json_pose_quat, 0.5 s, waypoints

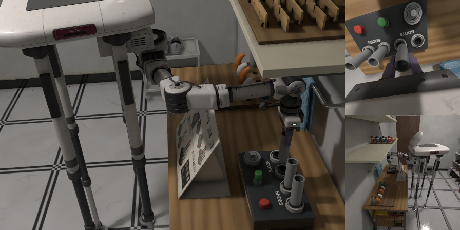R 615 -443 209, 0 0 -100, 20 98 0, 34. Base. Camera 47 -1393 1091, 15 80 -58, 97 -23 -7
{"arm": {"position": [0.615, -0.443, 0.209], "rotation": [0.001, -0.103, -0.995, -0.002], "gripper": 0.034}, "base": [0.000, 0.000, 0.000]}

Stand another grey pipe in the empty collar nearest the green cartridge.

{"arm": {"position": [0.614, -0.452, 0.194], "rotation": [0.000, -0.103, -0.995, 0.001], "gripper": 0.024}}
